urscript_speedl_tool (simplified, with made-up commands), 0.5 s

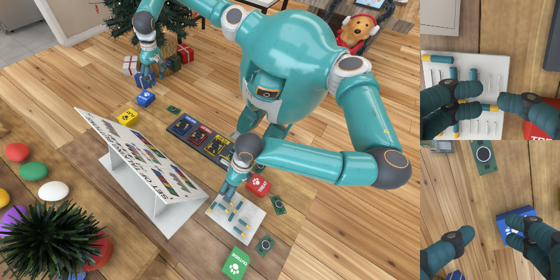R -217 579 733, 0 100 0, -71 0 -70, 32, tips 0 -25 145, 12 24 147, -12 25 147. L 97 649 261, -6 100 -7, 60 9 79, 13, tips 0 15 129, 12 -15 131, -12 -15 130. Base. Camera 711, 3 82 58, 100 -4 0

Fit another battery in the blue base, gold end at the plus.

right: speedl(in_tool([0.000, 0.000, 0.000, 0.00, 0.00, 0.00]), a=5)
right: rq_move(190)
right: set_thumb([0.000, 0.000, 0.000])
right: set_index([0.000, 0.000, 0.000])
right: set_middle([0.000, 0.000, 0.000])
left: speedl(in_tool([-0.018, -0.035, 0.044, 0.02, -0.01, 0.00]), a=5)
left: rq_move(228)
left: set_thumb([0.000, 0.000, 0.000])
left: set_index([0.000, 0.000, 0.000])
left: set_middle([0.000, 0.000, 0.000])
set_base([0.000, 0.000, 0.000])
